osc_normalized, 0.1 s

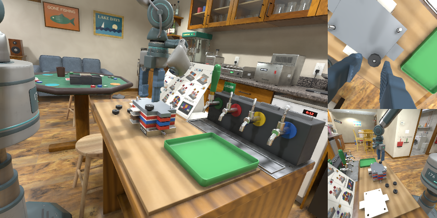R 515 -342 151, 1 -1 -100, 32 -95 1, 41. Camera 228 -828 295, 53 79 -30, 84 -53 10

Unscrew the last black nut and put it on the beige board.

[0.003, 0.005, -0.045, 0.000, 0.000, 0.000, 0.08]
